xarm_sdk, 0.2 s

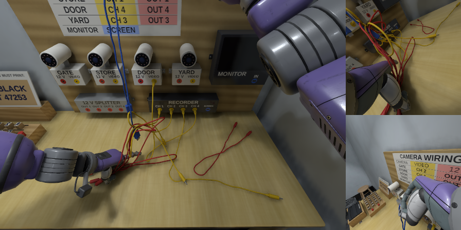R 579 138 493, -31 59 -75, 88 47 0, 0, tips 18 39 107, 19 51 109, 7 45 62, -10 43 56. L 419 194 4, -3 1 -100, -81 58 3, 51, tips 17 -27 106, 26 -143 97, 6 -43 74, -10 -40 66. Base. Head 0 43. Camera 178 0 514, 74 0 -68, 0 -100 0
right.set_servo_cartesian([578.7, 137.9, 492.8, -179.8, -41.8, 117.7])
right.set_gripper_position(0)
right.move_thumb(17.9, 38.6, 106.8)
right.move_index(19.4, 50.9, 108.5)
right.move_middle(6.5, 44.9, 62.4)
right.move_ring(-9.9, 43.0, 55.6)
left.set_servo_cartesian([419.1, 194.1, 3.9, 178.3, -0.6, -125.7])
left.set_gripper_position(456)
left.move_thumb(17.1, -26.8, 105.9)
left.move_index(26.3, -143.2, 96.9)
left.move_middle(6.3, -43.4, 74.2)
left.move_ring(-10.1, -40.3, 66.1)
base.move(0.0, 0.0, 0.0)
head.move(-0.1, 42.5)

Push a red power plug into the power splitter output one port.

right.set_servo_cartesian([578.8, 137.8, 493.2, -179.7, -41.8, 117.7])
right.move_thumb(18.9, 50.9, 99.2)
right.move_index(21.5, 39.5, 100.3)
right.move_ring(-9.9, 42.7, 55.2)
left.set_servo_cartesian([417.5, 193.7, 0.9, 177.5, -3.0, -125.6])
left.set_gripper_position(455)
left.move_thumb(17.3, -27.2, 106.6)
left.move_index(26.4, -143.2, 97.0)
left.move_middle(6.3, -43.6, 73.7)
left.move_ring(-10.2, -40.5, 65.3)
